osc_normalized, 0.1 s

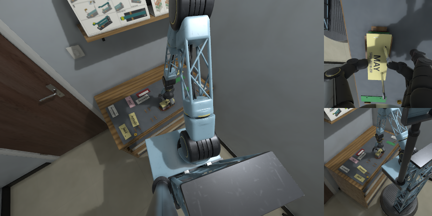R 537 -26 878, 0 0 -100, 95 31 0, 46, tips 0 -37 159, 30 95 177, 0 33 160, -30 95 177. Base. Camera 4 184 1736, 48 -14 -86, -28 -96 0

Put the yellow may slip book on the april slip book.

[0.003, 0.001, -0.013, 0.000, 0.000, 0.000, 0.59, 0.000, -0.013, 0.002, 0.000, 0.000, 0.000, 0.000, 0.019, 0.009, 0.000, 0.000, 0.000, 0.000, 0.000, 0.000]
